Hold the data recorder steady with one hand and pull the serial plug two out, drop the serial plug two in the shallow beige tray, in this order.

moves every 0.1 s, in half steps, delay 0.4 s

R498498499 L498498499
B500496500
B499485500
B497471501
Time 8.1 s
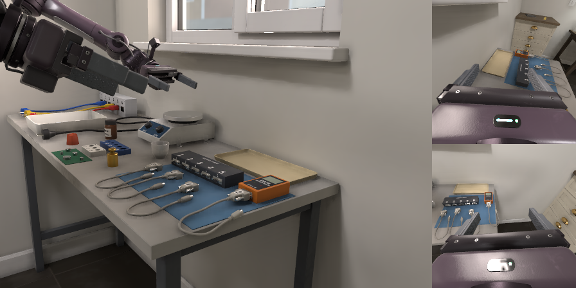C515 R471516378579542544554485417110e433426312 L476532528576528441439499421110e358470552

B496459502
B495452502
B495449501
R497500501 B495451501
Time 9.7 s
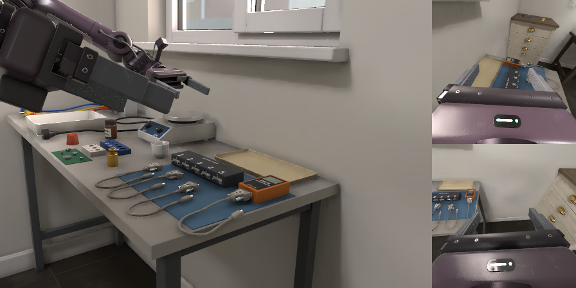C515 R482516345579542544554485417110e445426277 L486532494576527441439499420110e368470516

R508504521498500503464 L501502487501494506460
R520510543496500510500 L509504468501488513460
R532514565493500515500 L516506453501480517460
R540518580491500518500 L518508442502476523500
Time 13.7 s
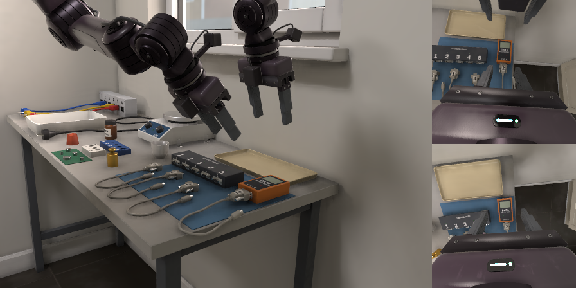C515 R531539444523596518561500420074e487464362 L506543425551576539561500421048e418492470

R497548501e497544505 L497548501e499544494
R497542501e498540506 L497542501e499542494
R496536500e500538504 L497536501e499540497
R497536498e500538504 L497536501e499540497
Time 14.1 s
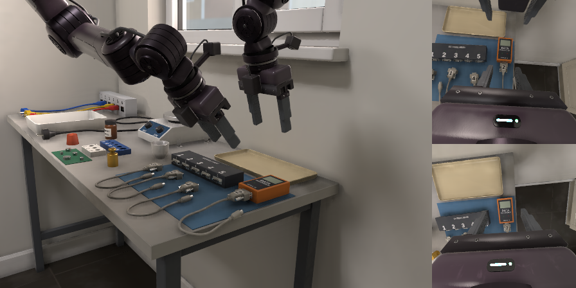C515 R531544444523596518561500420074e487469363 L506548425551576539561500421048e418497470

R498536499e500538504 L497534501e499540497
R498526499e501534506 L498526499e501538498
R497510501e502518504 L498510499e503524499
hold
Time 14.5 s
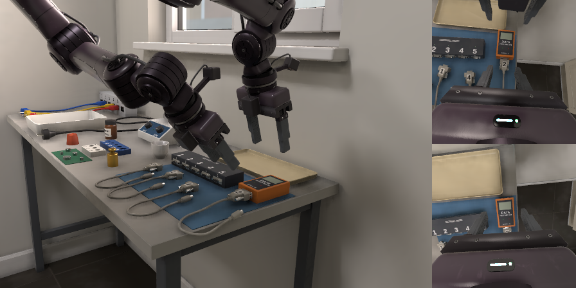C515 R531554444523596518561500420074e487478363 L506558425551576539561500421048e418507469

L497498501
hold
hold
R502516501 L508514505
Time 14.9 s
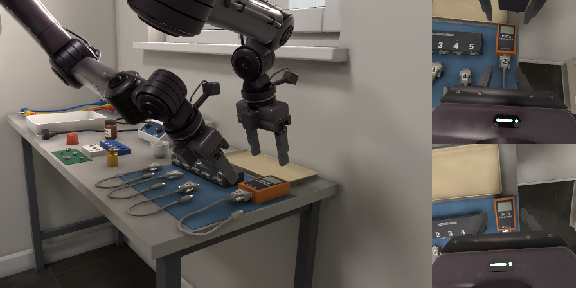C515 R531560444523596518561500420074e487485362 L506564425551577539561500421048e418514470

R507534504500498500500 L519528512
R508546505 L522536514
R510546506 L524536515500498500500
R508540505 L521532516
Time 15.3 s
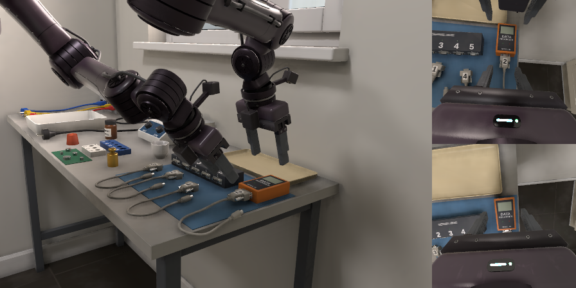C515 R531560444523596518561500420074e487485363 L506564425551576539561500421048e418514470

R506532506 L516526512
R504526505 L513522513
R502522504 L510518511
R499514502 L504510505
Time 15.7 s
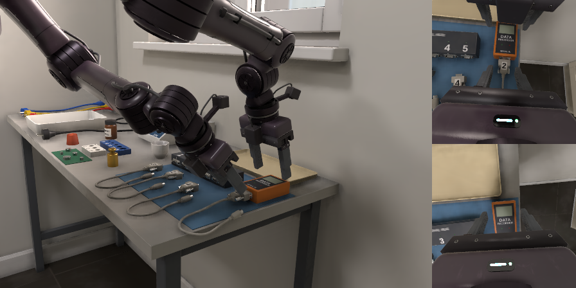C515 R533570445523596518561500421074e485487366 L512572428551577540561500421048e418515466

hold
hold
R498496499501500498474 L499498502500500500460
R498498499 L499498502500500500460
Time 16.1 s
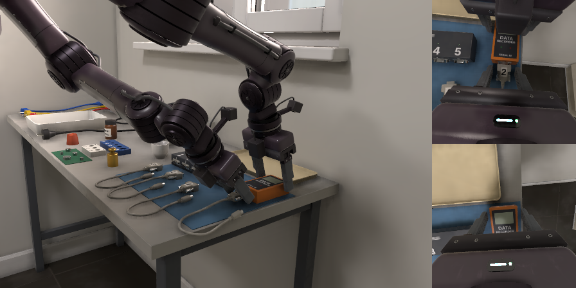C515 R535576446523596518561500421074e483488371 L515577431551577540562500421048e418515464

L497498501500500500460
hold
L497498501500500500463
hold
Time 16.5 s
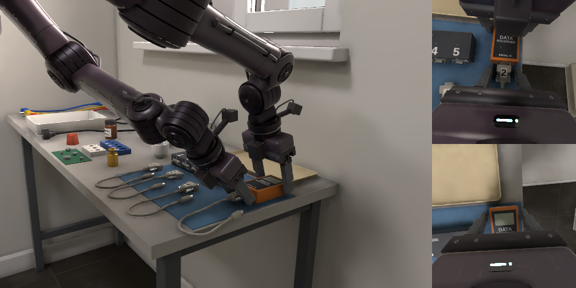C515 R535577447523596518561500421074e483489371 L516578431551577540561500421048e418515463

hold
hold
hold
hold
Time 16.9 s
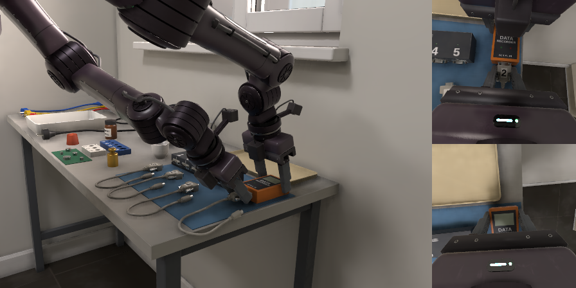C515 R535577447523595518561500421060e483489371 L515578431551577540561500421030e418515463

L493498496
L488498493
L483498489
L479498484
L475500479
R503496502501500498515 L472500477
R500498500 L477498483
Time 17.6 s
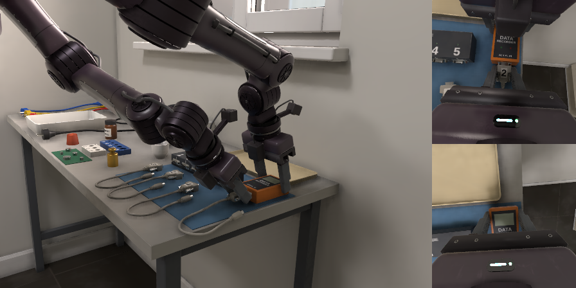C515 R535577446523596518561500421059e483489371 L515577431551576540562500421030e418515464

L488498493
L492498497
hold
hold
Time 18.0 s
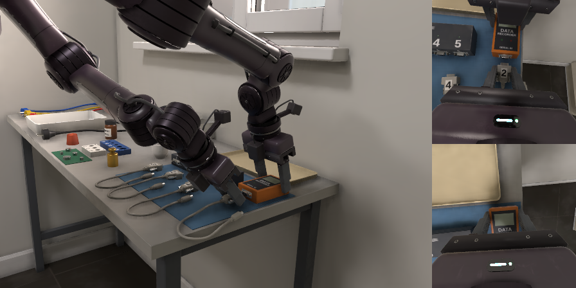C515 R535577446523596518561500421059e483489371 L511578428551577540561500421030e417516464

hold
hold
hold
hold
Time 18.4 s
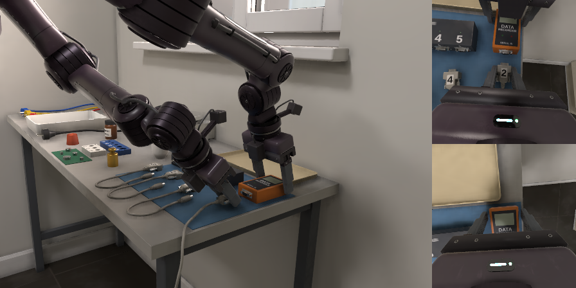C515 R535577446523596518561500421074e483489371 L510577427550577540561500421030e417516464

hold
hold
hold
hold
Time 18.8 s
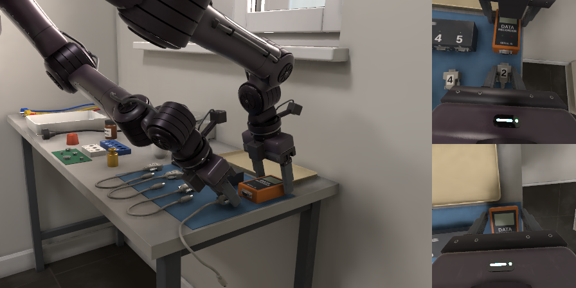C515 R535577446523596518561500421074e483489371 L510577427550577540561500421030e417516464

hold
hold
hold
R497474501 L494474498501502498500
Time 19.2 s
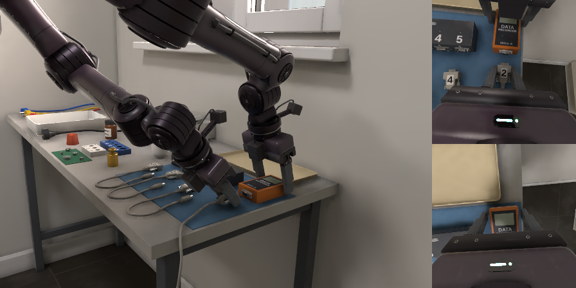C515 R535577446523596518561500421074e483489371 L510577427550577540561500421030e417516464

R499450497 L489446495502502497500
R506436483501496498500 L483420497503502495500
R518436464502494497500 L480400494504504493500
R534448443506492494500 L482392495506506494500
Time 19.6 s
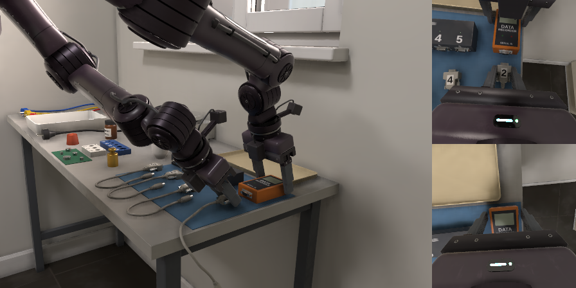C515 R535577446523596518561500421074e483489371 L510577427550577540561500421030e417516464

R544466426508490491500 L486392500506508494500
R550474418508490491500 L491392506504510493500
R550476418508488491500 L495390511504512493500
R549474420508488491500 L499390516503514495500e503482525
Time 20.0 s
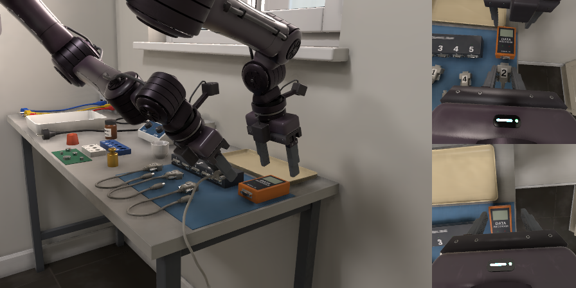C515 R537565443525595520563500422074e487485363 L507561426555574540559499419030e419512472

R544476424508490491500 L502392520503514495500e498488522
R536480440507492493500 L503396528504514493500e491496518
R523486460505494496500 L507402538503514495500e484506514
R510492480 L514416556502512497500
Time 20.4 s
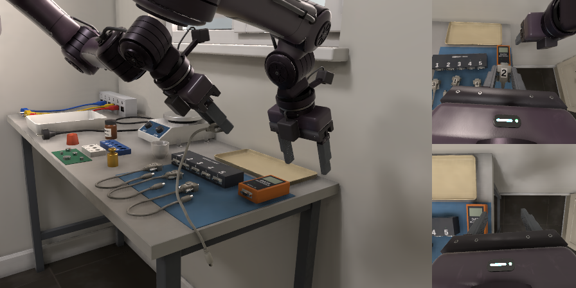C515 R549558425529592528569500428074e490483343 L505537427561570538552500415030e421506481

R500496496501498498500 L519432574501508498500
R497498501 L524458589499502502500
L529480596
L531496600499496502500
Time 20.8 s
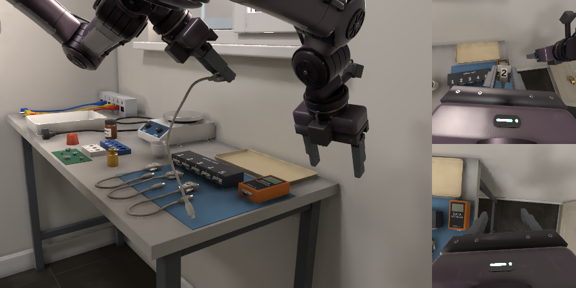C515 R557554412531589534574500433074e489480330 L506514433568567532542500409030e419505485

L534510600498494503500
L538532590498494503500
L541550578499494502500
L541568562500494500500
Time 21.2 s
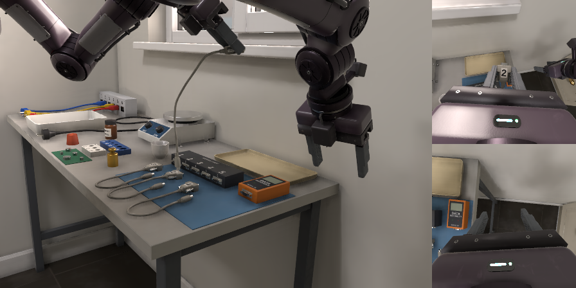C515 R558554411532588535574500433074e488480329 L512504452568567529539500408030e412512483

L538582545500494500500
L534592533500494500500e498500503
L529598525499496502500
L522602521498500503500
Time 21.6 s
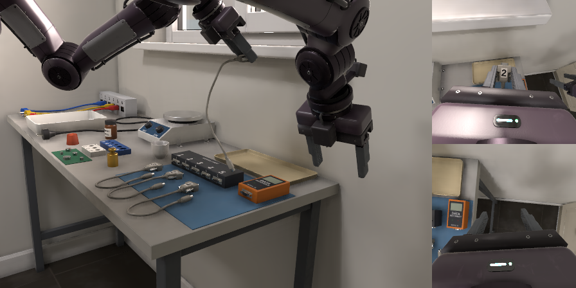C515 R558554411532588535574500433074e488480329 L521511472565570531543500410030e409516478

L519602515498500503500
L519602515498500503500
L519602515497502505500
L518602513e525496476
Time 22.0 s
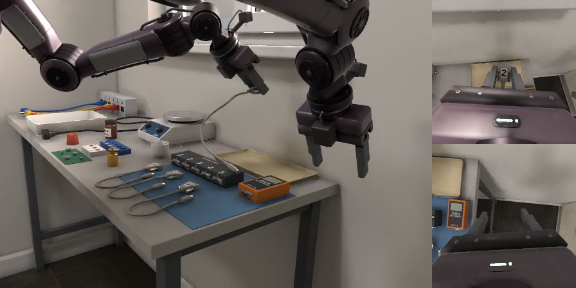C515 R558554411532588535574500433074e488480329 L529531481562571533547501412030e409517477

L517598511496500502500
L514580509
L511558509
L506544506500500500500
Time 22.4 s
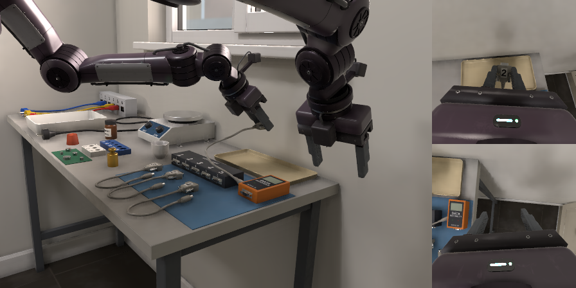C515 R558554411532588535574500433074e488480329 L534554485559574532546501411030e410517475

L502530504
L500514500
L499502502
hold
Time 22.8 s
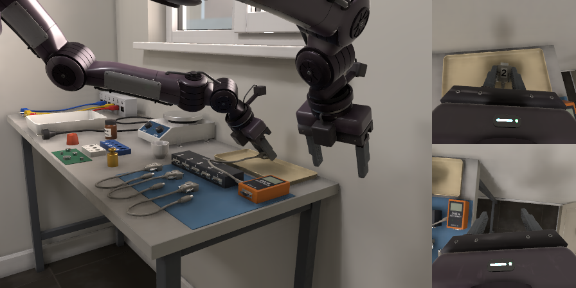C515 R558554411532588535574500433074e488480329 L538573487558575530546500411030e415515471

hold
hold
hold
L497496501
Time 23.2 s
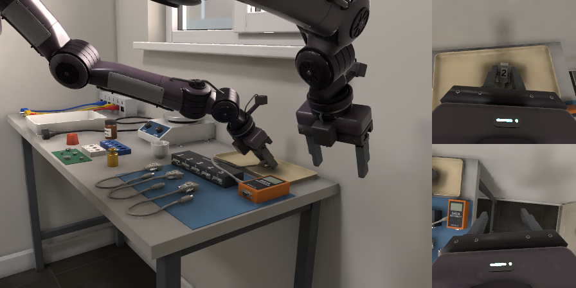C515 R558554411532588535574500433074e488480329 L538578488558575530546500411030e418514470

R498498503
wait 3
L497496501500500500522
hold
hold
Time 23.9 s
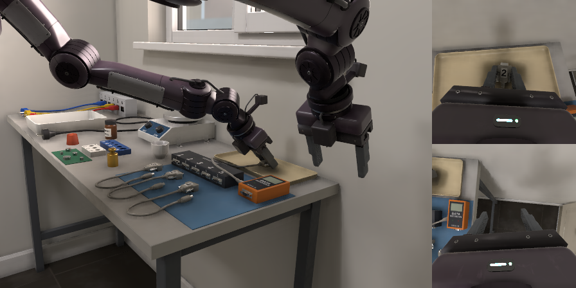C515 R558554411532588535574500433074e488480329 L538577488558575530546500411030e418514470

hold
hold
hold
L491490499
L483474494
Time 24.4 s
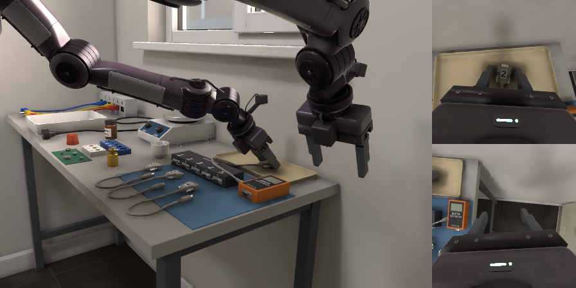C515 R558554411532588535574500433074e488480329 L539577488558576530546500411052e418514470

R496496500 L473454490
L466436486e466518509
L461426483e467518507
L460424482
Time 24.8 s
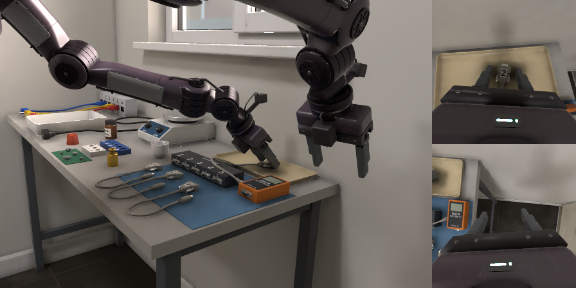C515 R558554411532588535574500433074e488480329 L538576487558576530546500411052e417514470

L466434486
L476452489
L484472495
L492488497
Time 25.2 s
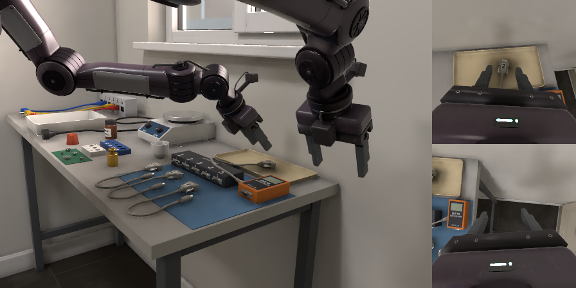C515 R558554411532588535574500433074e488480329 L530561483558575530546500411052e408519473

hold
R497498501 L497498501
hold
hold
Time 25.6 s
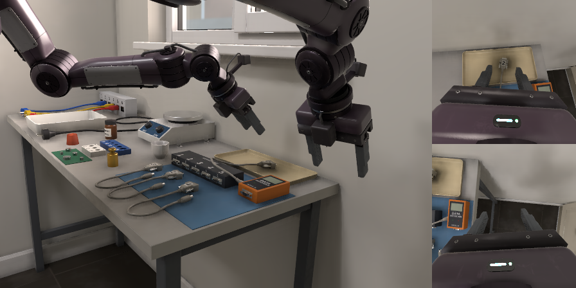C515 R558554411532588535574500433074e488480329 L526552481558575530546500411052e404520475

hold
hold
hold
hold
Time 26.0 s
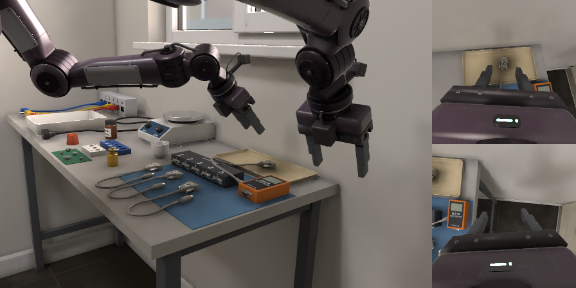C515 R558554411532588535574500433074e488480329 L526552481558576530546500411052e404520476

hold
hold
hold
hold
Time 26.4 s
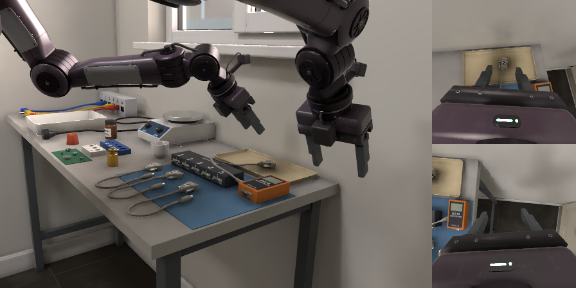C515 R558554411532588535574500433074e488480329 L526552481558576530546500411052e404520476

done
